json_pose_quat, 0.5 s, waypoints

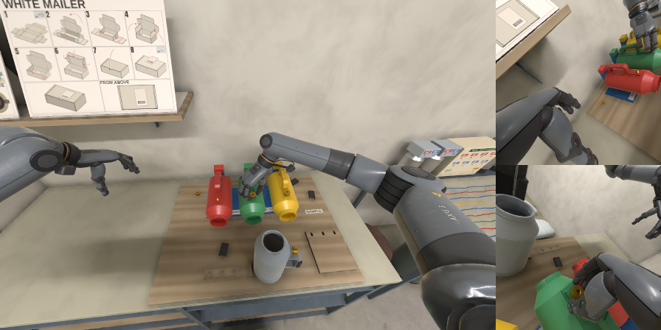R 557 -65 194, 0 0 -100, -41 91 0, 27, tips 17 25 123, 25 68 125, 6 68 124, -13 40 65. L 539 364 337, 0 1 -100, -91 42 0, 87, tips 17 5 123, 28 -98 125, 6 -99 125, -17 -99 121. Base. Head -5 41. Camera 134 -8 724, 75 -6 -66, -9 -100 0
{"right": {"position": [0.557, -0.065, 0.194], "rotation": [0.000, -0.211, 0.978, -0.001], "gripper": 0.027, "thumb": [0.017, 0.025, 0.123], "index": [0.025, 0.068, 0.125], "middle": [0.006, 0.068, 0.124], "ring": [-0.013, 0.040, 0.065]}, "left": {"position": [0.539, 0.364, 0.337], "rotation": [0.003, -0.536, 0.844, 0.001], "gripper": 0.087, "thumb": [0.017, 0.005, 0.123], "index": [0.028, -0.098, 0.125], "middle": [0.006, -0.099, 0.125], "ring": [-0.017, -0.099, 0.121]}, "base": [0.000, 0.000, 0.000], "head": [-0.086, 0.721]}

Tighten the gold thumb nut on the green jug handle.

{"right": {"rotation": [-0.005, -0.334, 0.943, -0.001], "gripper": 0.004, "thumb": [0.018, 0.047, 0.117], "index": [0.025, 0.056, 0.122], "middle": [0.006, 0.057, 0.121]}, "left": {"thumb": [0.017, 0.006, 0.124], "index": [0.028, -0.099, 0.125], "middle": [0.006, -0.098, 0.125]}, "head": [-0.085, 0.721]}
